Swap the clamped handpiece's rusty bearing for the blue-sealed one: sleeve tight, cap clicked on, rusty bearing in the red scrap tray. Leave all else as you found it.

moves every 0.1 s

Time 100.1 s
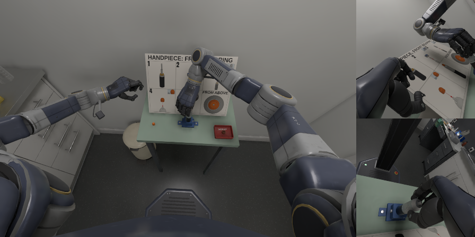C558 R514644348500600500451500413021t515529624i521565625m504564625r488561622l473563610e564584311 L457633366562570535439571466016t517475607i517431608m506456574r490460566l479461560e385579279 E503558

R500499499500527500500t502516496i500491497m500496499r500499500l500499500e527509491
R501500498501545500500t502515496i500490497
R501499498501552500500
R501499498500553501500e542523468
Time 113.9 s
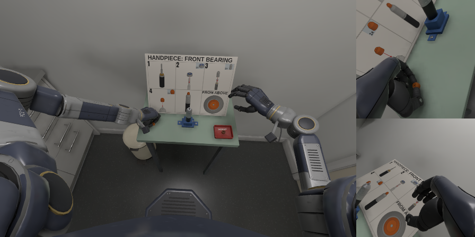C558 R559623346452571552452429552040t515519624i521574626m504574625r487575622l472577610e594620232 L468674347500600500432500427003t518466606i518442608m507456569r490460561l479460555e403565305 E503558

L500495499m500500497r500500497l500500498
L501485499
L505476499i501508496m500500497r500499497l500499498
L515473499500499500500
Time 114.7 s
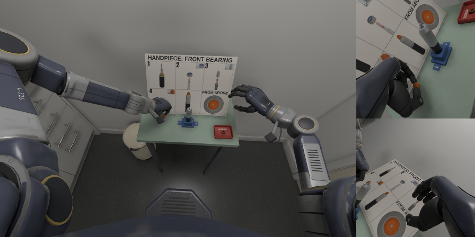C558 R559623346452571552452429552040t515519624i521574626m504574625r487575622l472577610e594620232 L485654348500600500434500425003t518467606i518442608m507455563r490459557l478459552e414548312 E503558

L541470501500497500500r500498499l500499499e533476511
L540470500500497500500e525486507
L539471500e520495506
L539472500500498500500e517502506
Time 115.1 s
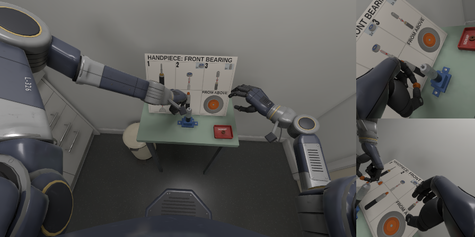C558 R559623346452571552453429552040t515519624i521574626m504574625r487575622l472577610e594620232 L504641349500600500437500422003t518467606i518442608m507455563r490457556l478458551e425541316 E503558

L533478501e515501505
L523489500500499500500e516503505
L513498500e510502503
L505500499
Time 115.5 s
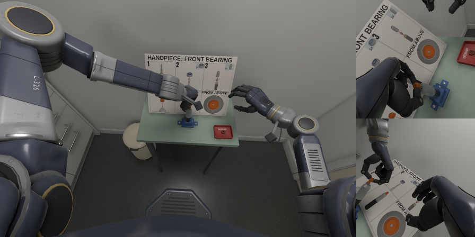C558 R559623346452571552453429552040t515519624i521574626m504574625r487575622l472577610e594619232 L513637349500600500439499421003t518467606i518442608m507455563r490457556l478458551e431541318 E503558

hold
hold
hold
L499500499
hold
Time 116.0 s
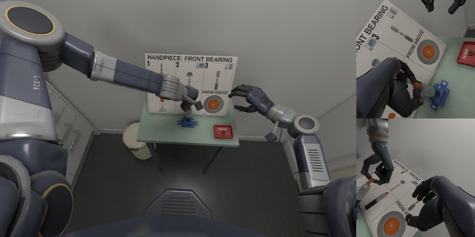C558 R559623346452571552453429552040t515519624i521574626m504574625r487575622l472577610e594619232 L513637349500600500438500421003t518467606i518442608m507455563r490457556l478458551e432541318 E503558

L499500499
L498500499
L498500499
L499500499
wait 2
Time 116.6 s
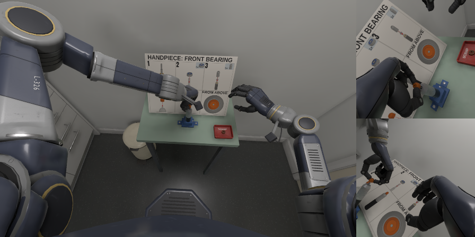C558 R559623346452571552453429552040t515519624i521574626m504574625r487575622l472577610e594619232 L513637349500600500438500421003t518467606i518442608m507455563r490457556l478458551e432542318 E503558

L500500499498500503500e504499501
L500501500495499506500e507500502
L500502500495500505500
hold
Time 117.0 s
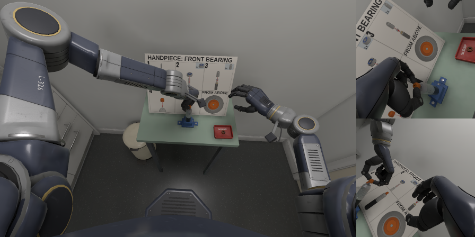C558 R559623346452571552453429552040t515519624i521574626m504574625r487575622l472577610e594620232 L513638349494600494439491422003t518467606i518442608m507455563r490457556l478458551e434542319 E503558

L499502498
hold
L499502499
L499502499
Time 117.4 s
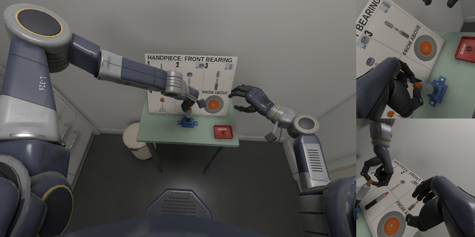C558 R559623346452571552453429552040t515519624i521574626m504574625r487575622l472577610e594620232 L513639349494600494439491421003t518467606i518442608m507455563r490457556l478458551e434543319 E503558

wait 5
L499499499
hold
L499499499t501495498i502508495
hold
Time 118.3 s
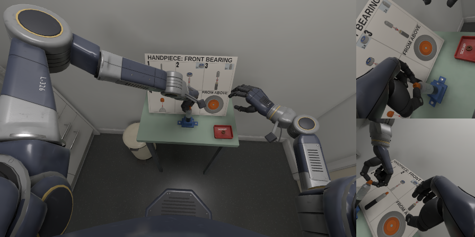C558 R559623346452571552453429552040t515519624i521574626m504574625r487575622l472577610e594620232 L513639349494600494439491421003t518467606i518442608m507455563r490457556l478458551e434543319 E503558

hold
L499501499t501494497i502509494
L499502499t501492496i502511493
L499503499
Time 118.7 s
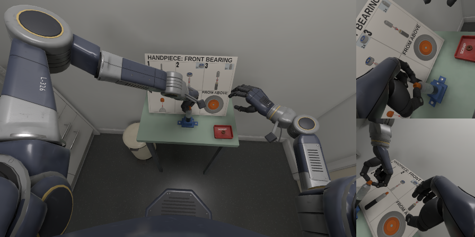C558 R559623346452571552453429552040t515519624i521574626m504574625r487575622l472577610e594620232 L513640349494600494439491421003t518467606i520442608m507455563r490457556l478458551e434543319 E503558

L500503498t501491496i501512493
L500503498
L499504499
L499505499
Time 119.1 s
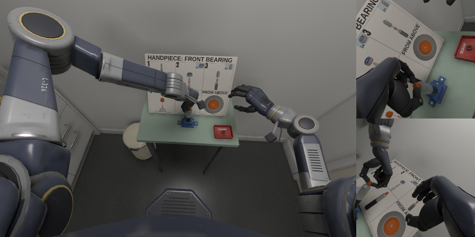C558 R559623346452571552453429552040t515519624i521574626m504574625r487575622l472577610e594620233 L513640350494600494439492422003t517467606i518442608m507455563r490457556l478458551e435544320 E503558

L499506499
hold
R500500500 L499505499
hold
hold
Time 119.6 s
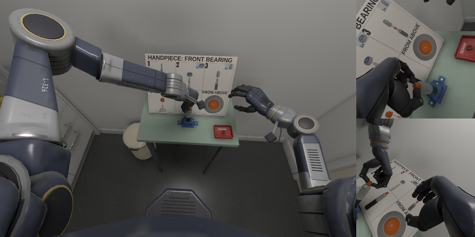C558 R559623346452571552453429552040t515519624i521574626m504574625r487575622l472577610e594620233 L513641350494600494439492421003t517467606i518442607m507455563r490457556l478458551e435545320 E503558

L499503499
L499501499
L499498499
L499496499
hold
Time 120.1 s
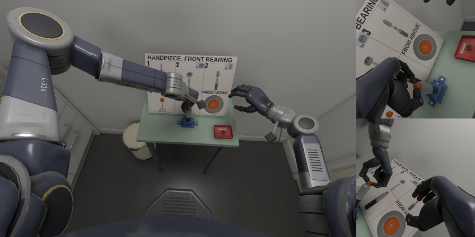C558 R559623346452571552453429552040t515519624i521574626m504574625r487575622l472577610e594619232 L513640349494600494439491422003t518467607i518443608m507455563r490457556l478458551e434544319 E503558

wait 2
Lt501495498i501506497
Lt500500499i500501500
Lt500502500i500498500
Lt500503500i500497499
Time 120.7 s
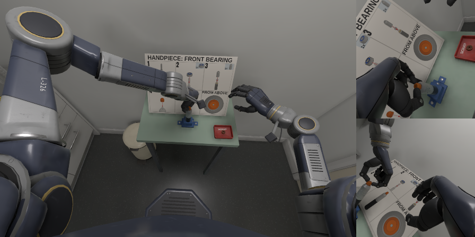C558 R559623346452571552453429552040t515519624i521574626m504574625r487575622l472577610e594620232 L513640349494600494439491421005t518468607i518441609m507455563r490457556l478458551e434544319 E503558

Lt500504500i500496499
Lt500507501i499491500m500501503r500501502l500501501
Lt500505500i499491500m500500506r500503503l501502505
Lt499503500m500500506r500502506l500502503
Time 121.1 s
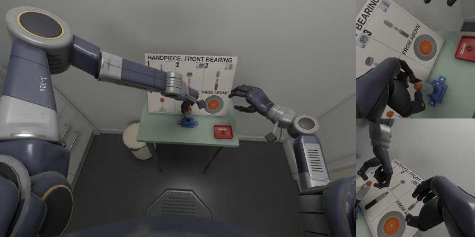C558 R559623346452571552453429552040t515519624i521574626m504574625r487575622l472577610e594620232 L513640349494600494439491421016t518475607i517433608m507456567r490459558l478459554e434544319 E503558

Lm500500506r500501504l501502505
Lm500501505l500501504
Lm500501504r500499504l501501504
Lm500500503l500500502
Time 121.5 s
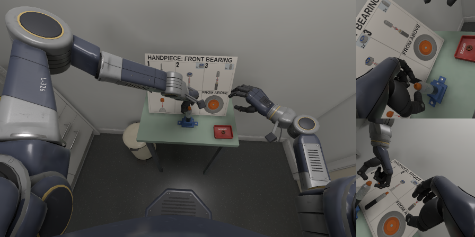C558 R559623346452571552453429552040t515519624i521574626m504574625r487575622l472577610e594620232 L513640349494600494439491421016t517475607i517431608m507457573r490459563l479461558e434544319 E503558

L499493499r500500502l501500502
L499483499r500500502
L494479500502501498500r500501501e491486495
L485484502504502495500e479489492
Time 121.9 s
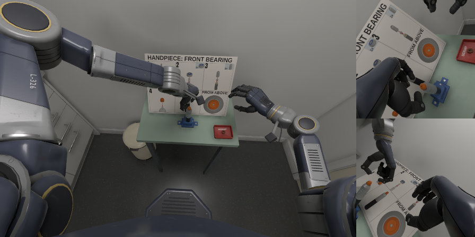C558 R559623346452571552453429552040t515519624i521574626m504574625r487575622l472577610e594620232 L511633350496600496438494422016t517475607i517431608m507456574r490459566l479461560e432540318 E503558

L474491505506504492500e465499489
L466497507508506489500e451510484
L462500508510507488500e445521479
L461501508510507487500e445528473
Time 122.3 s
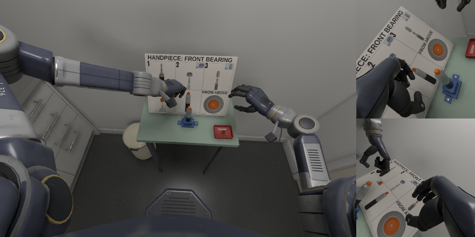C558 R559623346452571552453429552040t515519624i521574626m504574625r487575622l472577610e594620232 L497632354512599509432515429016t517475607i517431608m507456574r490460566l479461560e412543311 E503558

L462501508510507487500e450529469
L462501508511507488500
L462502509511507488500
L463502509510507487500
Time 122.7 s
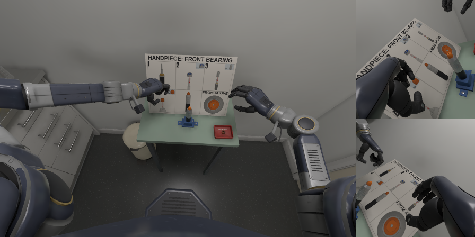C558 R559623346452571552452429552040t515519624i521574626m504574625r487575622l472577610e594620232 L481632359532592522430539441016t517475607i517431608m507456574r490460566l479461560e392555296 E503558

L463501509510507487500
L462502509510507488500
L463502509510507488500
L465501509510507487500
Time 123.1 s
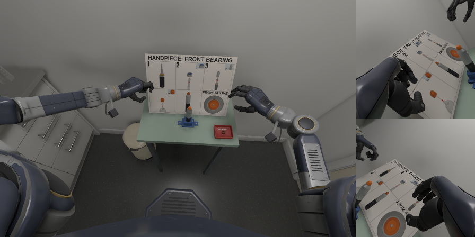C558 R559623346452571552452429552040t515519624i521574626m504574625r487575622l472577610e594620232 L465633364552580532434560456016t517475607i517431608m507456574r490460566l479461560e386563287 E503558

L469501508508506489500
L476501505506505492500
L486500503504503495500
L495500501502501498500
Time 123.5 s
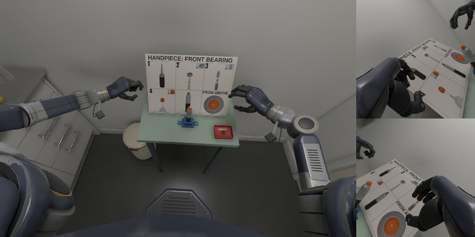C558 R559623346452571552452429552040t515519624i521574626m504574625r487575622l472577610e594620232 L456633366562571535438571465016t517475607i517431608m507456574r490460566l479461560e386570285 E503558

hold
hold
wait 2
L501499499
L502499499
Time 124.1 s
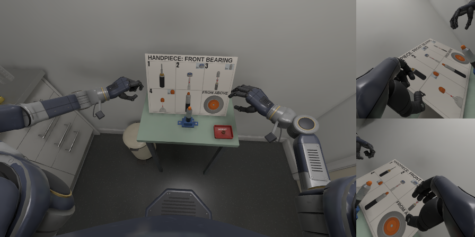C558 R559623346452571552452429552040t515519624i521574626m504574625r487575622l472577610e594620232 L456633366562571535438571466016t517475607i517431608m507456574r490460566l479461560e386570285 E503558

hold
hold
hold
hold
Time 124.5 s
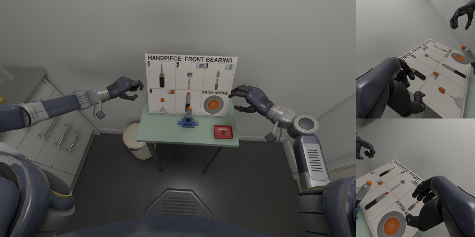C558 R559623346452571552452429552040t515519624i521574626m504574625r487575622l472577610e594620232 L457633366562571535438571466016t517475607i517431608m507456574r490460566l479461560e386570285 E503558

hold
hold
hold
hold
